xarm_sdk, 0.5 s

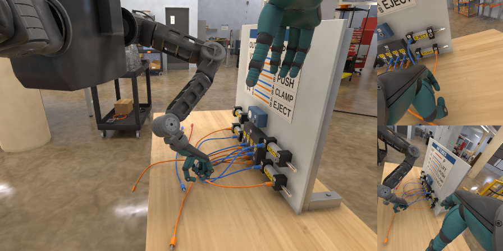R 512 -244 513, -17 7 -98, 39 92 0, 96, tips 15 -12 123, 21 106 124, 4 106 125, -13 107 122. L 359 5 101, 9 -30 -95, -82 -57 10, 8, tips 17 -30 106, 18 -64 108, 7 -43 74, -10 -40 66. Base. Camera 478 -629 575, -22 90 -38, 97 24 0
right.set_servo_cartesian([511.7, -243.7, 513.3, -179.9, -10.4, 157.1])
right.set_gripper_position(850)
right.move_thumb(15.0, -12.1, 123.1)
right.move_index(21.1, 105.7, 124.2)
right.move_middle(4.0, 106.3, 125.3)
right.move_ring(-12.5, 106.7, 121.6)
left.set_servo_cartesian([358.7, 4.6, 100.7, 174.0, -17.1, -53.5])
left.set_gripper_position(74)
left.move_thumb(17.5, -30.2, 106.3)
left.move_index(17.6, -63.8, 107.8)
left.move_middle(6.7, -43.3, 73.9)
left.move_ring(-9.9, -40.2, 65.6)
base.move(0.0, 0.0, 0.0)

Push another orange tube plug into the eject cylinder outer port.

right.set_servo_cartesian([511.8, -243.3, 513.2, -179.9, -10.4, 157.1])
right.move_thumb(14.9, -12.0, 123.1)
left.set_servo_cartesian([330.2, -91.1, 76.1, 177.9, -16.4, -74.8])
left.set_gripper_position(79)
left.move_thumb(17.5, -30.2, 106.8)
left.move_index(17.5, -63.6, 107.7)
left.move_middle(6.7, -43.4, 74.1)
left.move_ring(-9.5, -40.5, 65.9)
